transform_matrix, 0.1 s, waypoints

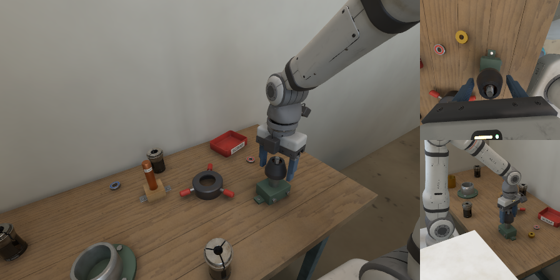R 388 -28 100, -1 0 -100, -95 -31 1, 73. Base. Camera 67 271 468, 79 -28 -54, -38 -92 -7
matrix: 0.312 -0.950 -0.014 0.388 -0.950 -0.312 0.001 -0.028 -0.005 0.013 -1.000 0.100; gripper: 0.073
base: 0.000 0.000 0.000

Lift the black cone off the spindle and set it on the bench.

matrix: 0.313 -0.950 -0.013 0.388 -0.950 -0.313 0.001 -0.027 -0.005 0.012 -1.000 0.099; gripper: 0.033
